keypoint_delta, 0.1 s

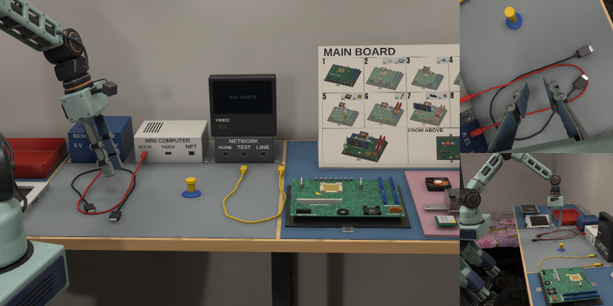R -289 612 1601, 30 95 -8, -23 -1 -97, 33. Camera 682, -1 35 94, 100 4 0

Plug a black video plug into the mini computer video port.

R503501493505500486489500491
